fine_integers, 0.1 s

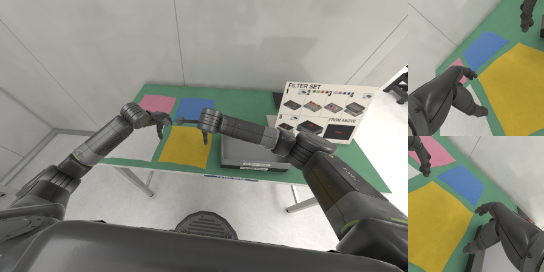R 475 41 126, 1 0 -100, 100 3 1, 91, tips 15 -6 124, 24 99 126, 6 100 125, -10 40 66, -21 39 60. L 488 249 109, 2 0 -100, -99 15 -2, 85, tips 15 2 124, 24 -97 126, 6 -100 125, -10 -40 66, -21 -39 59. Base. Head 6 52. Camera 69 10 630, 61 6 -79, 10 -99 0
47532,4061,12591,21760,22495,114,9074,1473,-625,12433,2385,9881,12578,595,10016,12514,-1012,4009,6627,-2100,3922,6008,48848,24891,10933,-20433,23697,-204,8534,1473,176,12450,2363,-9702,12588,630,-10015,12531,-961,-3980,6626,-2137,-3925,5940,0,0,0,1045,9061

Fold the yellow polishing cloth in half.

47480,4044,11011,21756,22485,122,7023,1479,571,12422,2387,8851,12567,595,8826,12514,-990,4028,6698,-2063,3920,5991,48851,24925,9656,-20432,23700,-206,6797,1467,-552,12441,2365,-8684,12526,630,-8824,12531,-954,-3969,6703,-2118,-3934,5936,0,2,0,1074,9052
